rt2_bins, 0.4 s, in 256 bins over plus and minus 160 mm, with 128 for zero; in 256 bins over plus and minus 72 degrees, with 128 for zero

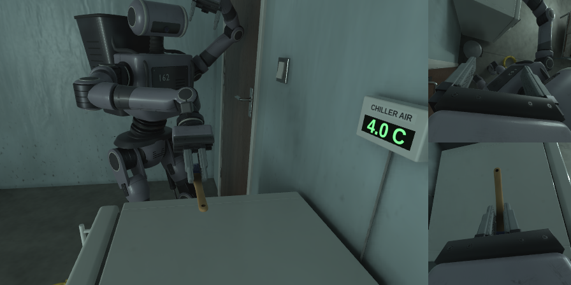R 656 -435 134, 56 -48 -68, -66 -75 -1, 20. L 269 69 515, 19 -54 -82, -70 -66 27, 94. Camera 992 -841 405, -55 76 -34, 81 59 2

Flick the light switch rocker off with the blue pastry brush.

0 144 88 74 128 129 109 255 128 128 128 128 128 128 0
